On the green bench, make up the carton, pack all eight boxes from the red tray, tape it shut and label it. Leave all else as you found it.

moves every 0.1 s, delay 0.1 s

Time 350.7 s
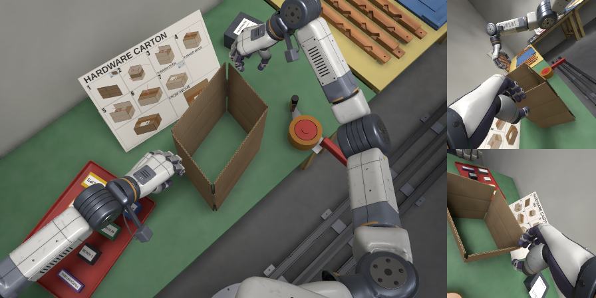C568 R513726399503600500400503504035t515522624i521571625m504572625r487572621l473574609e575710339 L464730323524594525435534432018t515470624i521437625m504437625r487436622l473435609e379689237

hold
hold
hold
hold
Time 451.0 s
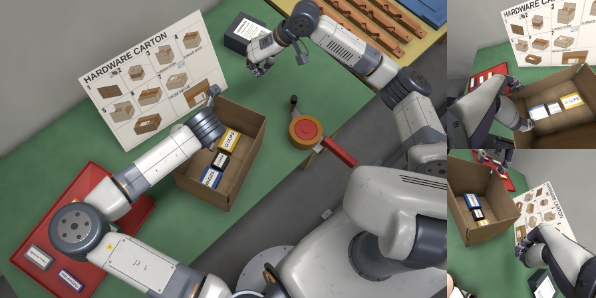C568 R522750411504600500401504490000t515542623i522551626m504550625r487551622l472553610e612724379 L473747350529596502592473473074t515498624i524409625m506408626r490459566l479461560e427688280

L440504461495480501500e486500451
L440503462495480501500e489499451
L440504463495481501500e493500456
L440507463495481501500e496503460
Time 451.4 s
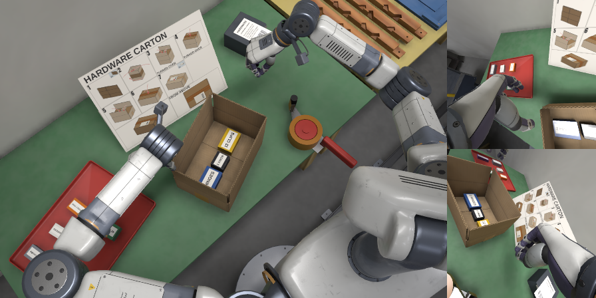C568 R522750411504600500401504490000t515542623i522551626m504550625r487551622l472553610e612725379 L447749333527596504596473503074t515498624i524409625m506408626r490459566l479461560e421688258

L440510464495481501500e498503463
L439513465495481501500e499504468
L440515468496482501500e501504475
L439519468496482501500e501504481
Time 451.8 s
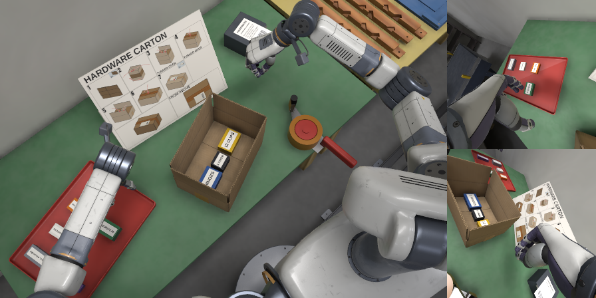C568 R522750410504600500401504490000t515542623i522551626m504550625r487551622l472553610e612724379 L421752318525597505592475531074t515498624i524409625m506408626r490459566l479461560e419689242

L440520469496482501500
L439521469495482501500
L440521470495483502500
L440521470496483502500
